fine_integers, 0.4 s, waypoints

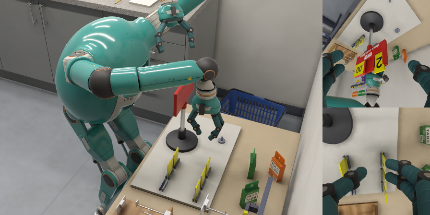R 594 -165 161, 7 1 -100, 97 24 7, 27, tips 0 -23 145, 12 22 147, -12 21 147. L 355 -3 330, 46 -32 -83, 58 82 1, 99, tips 0 59 146, 12 -57 147, -12 -58 147. Base. Camera 1061 -1018 985, -48 64 -60, 79 61 0
59423,-16506,16081,19039,24364,715,2723,0,-2284,14512,1152,2171,14683,-1151,2127,14665,35497,-279,33009,7745,24387,-2322,9913,0,5874,14595,1151,-5734,14703,-1152,-5764,14671,0,0,0

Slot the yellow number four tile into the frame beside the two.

62773,-19407,10169,18901,24496,694,2714,0,-2210,14507,1152,2181,14678,-1151,2137,14659,35512,-280,33013,7744,24389,-2319,9969,0,5898,14590,1151,-5772,14698,-1151,-5802,14666,-5,-1,-1
